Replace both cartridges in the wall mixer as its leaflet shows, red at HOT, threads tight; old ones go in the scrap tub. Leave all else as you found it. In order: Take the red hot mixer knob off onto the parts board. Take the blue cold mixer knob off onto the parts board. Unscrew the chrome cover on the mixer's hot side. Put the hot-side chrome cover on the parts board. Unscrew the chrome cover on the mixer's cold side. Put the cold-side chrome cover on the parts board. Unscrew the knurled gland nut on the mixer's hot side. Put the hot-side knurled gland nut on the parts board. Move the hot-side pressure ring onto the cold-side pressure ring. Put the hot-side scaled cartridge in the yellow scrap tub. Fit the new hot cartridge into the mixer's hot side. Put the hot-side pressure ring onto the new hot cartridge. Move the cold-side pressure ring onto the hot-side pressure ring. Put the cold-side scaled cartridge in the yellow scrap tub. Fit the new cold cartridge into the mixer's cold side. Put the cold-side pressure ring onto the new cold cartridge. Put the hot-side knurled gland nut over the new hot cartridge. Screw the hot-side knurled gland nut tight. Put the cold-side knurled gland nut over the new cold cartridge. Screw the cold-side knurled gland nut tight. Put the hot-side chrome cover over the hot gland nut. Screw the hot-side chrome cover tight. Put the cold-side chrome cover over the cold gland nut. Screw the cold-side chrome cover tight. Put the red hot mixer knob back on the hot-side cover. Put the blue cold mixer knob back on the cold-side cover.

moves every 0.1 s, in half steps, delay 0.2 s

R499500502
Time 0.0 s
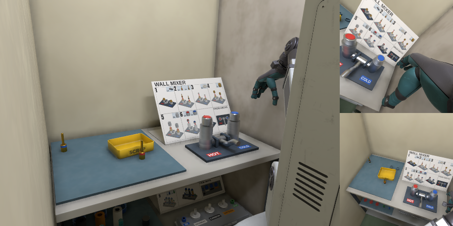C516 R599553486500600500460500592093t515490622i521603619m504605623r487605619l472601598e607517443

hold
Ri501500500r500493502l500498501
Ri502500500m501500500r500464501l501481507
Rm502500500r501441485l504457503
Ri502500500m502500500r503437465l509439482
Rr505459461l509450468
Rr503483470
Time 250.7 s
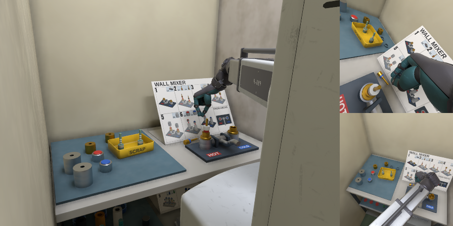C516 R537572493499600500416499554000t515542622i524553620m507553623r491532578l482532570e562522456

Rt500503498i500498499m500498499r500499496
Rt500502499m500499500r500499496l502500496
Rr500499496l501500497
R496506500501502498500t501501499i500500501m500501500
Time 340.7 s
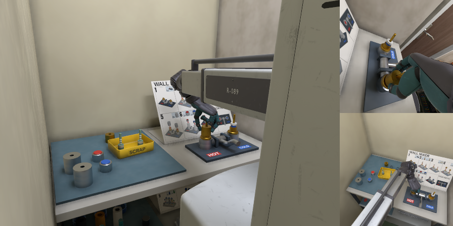C516 R542585482500600501596501474033t516523622i524570623m506572622r492528564l483531556e521532463

R500500500498520499500t501500500r500499500
R500500500499502502500t501500500i500501500m500501500
R500500500499490502500t501500500i500501500m500501500
R500500500500478500500t500499500i500502500m500502500
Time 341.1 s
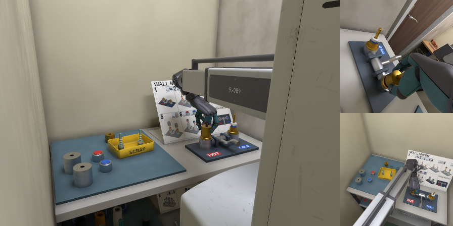C516 R542585482500600500586500449036t516521622i524572623m506573622r492528564l483531556e522533469

R499500502500458500500t500494500i500507500m500506500r500501502l500500502
R499500502500438500500t499492500i500509500m500508500r500501505l500499505
R499500502500420500500t499494500m500505500r499503510l500500506
R500500500503408499500r499502508l500501510
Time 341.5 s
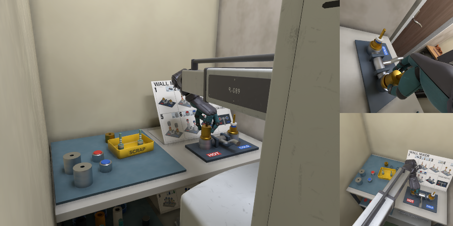C516 R542585482500600500593500464040t516520622i524574623m506576622r492528565l483531557e521533465

R500500500503402499500
R498500499503398499500r500501504l499502507
R497500501502398501500r500501503l500501503
R498498499502400501500l500501502
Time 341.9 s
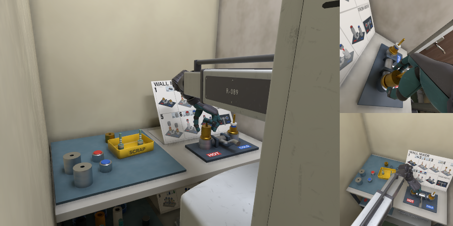C516 R542585482500600499594500534052t515514622i524581623m506581622r491530575l482531567e525532443

R500498500502400501500l500500502
R500498500502400501500
R502498501502398501500
R503498499503400502500
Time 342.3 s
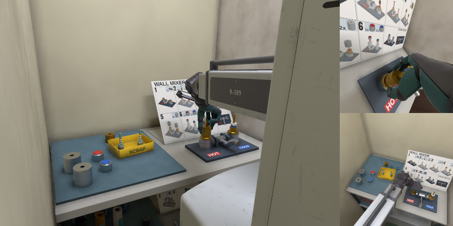C516 R541585482500600498547501588052t515514622i524581623m506581622r491531578l482532569e539532431

R503500499503400502500
R502500501503400502500
R502498504501400503500
R503498502501400503500i499498500
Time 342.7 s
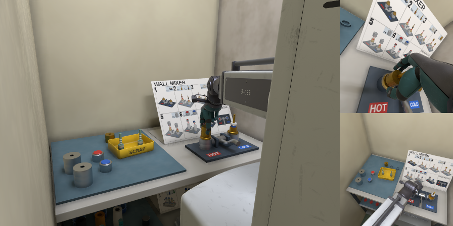C516 R541585481501600499476501597052t515514622i524581623m506581622r491531578l482532570e555532432

R503498502501398503500t500504500i499495500m500496500
R502500504501398503500t500505500i500494500
R502500504499406502500i500495500m500496500
R501500503499416502500i500495500m500496500
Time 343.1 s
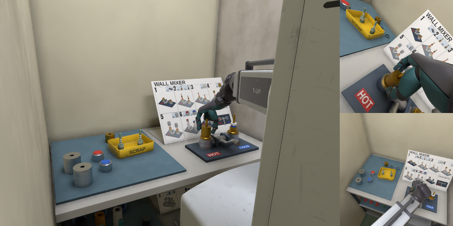C516 R542585481501600500418501557048t515515622i523578623m506579622r491531578l482532570e566532446

R501498503499436502500i500496500m500496500
R501500503497456501500t500501500i500496500m500496500
R502500501497478501500t500502500i500496500m500496500
R502500501497496501500t500504500i500496500m500496500
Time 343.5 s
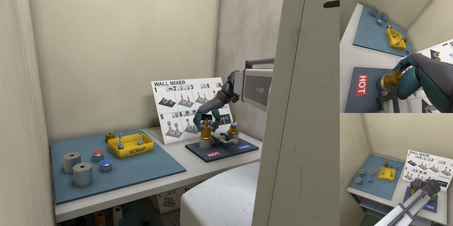C516 R542585481500600501400500506039t515519622i524572623m506574622r491531578l482532570e568532459

R502500501500510500500t500505500i500500501m500501500
R499500502500522500500t500505500i500501500
R499500502500542500500t500504499i499496499m500497499
R499500502500562500500t501510497i499492498m500493498r500499496l501500498
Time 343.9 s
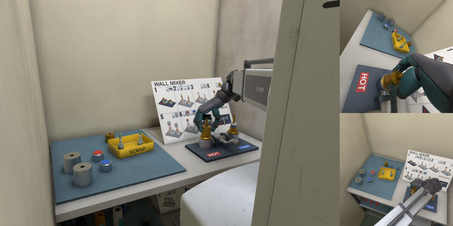C516 R542585481500600500400500505036t515521622i524572624m506573623r491531578l482532570e568532458

R498502499500580500500t503516495i499489498m500491498l502499496
R499500502500592500500t503516496m500491498r500499496
R499500502500598500500i499490498r500499496l502500496
R499500502500600500500r500499496l502500496
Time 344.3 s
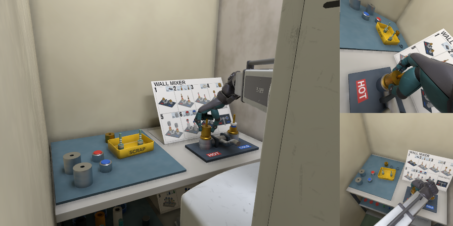C516 R542585481500600499414500550033t514523621i524570623m506572622r492530575l482531567e565532444

R499500502501602498500i498490498r500499496
R499500502501602498500r500499496l501499496
R499500502501600498500
R499500502501600498500r500499496l500500497
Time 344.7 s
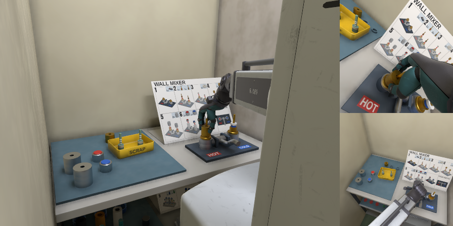C516 R542585482500600498460501592032t515523622i524570623m507572623r492530572l484531563e557532434

R499502502501600498500r500499496l500500498
R499502502501602498500
R499500502499602497500r500500496l500500498
R501500503499602497500
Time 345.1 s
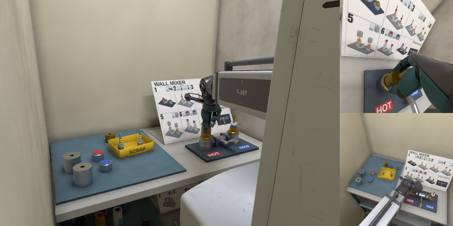C516 R542585482499600499531501595033t515523622i524570623m506572623r492528568l483530559e542532430

R501502503498600499500
R501502503498600499500
R501502503497602498500r500501497
R502502501497602498500
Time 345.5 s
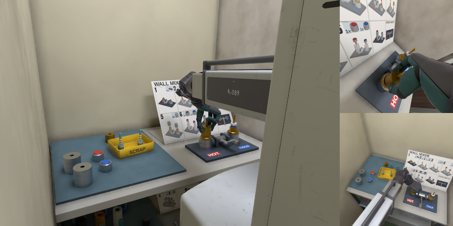C516 R542585482499600501591501542033t515523622i524570623m506572623r492528565l483530557e525532445

R502502501497594501500
R500500500497584501500t502514496i499491498
R500500500497566501500t501507498i499496499m500497499r500500499
R499502502497544501500t499500500i500501500m500501500r500500501
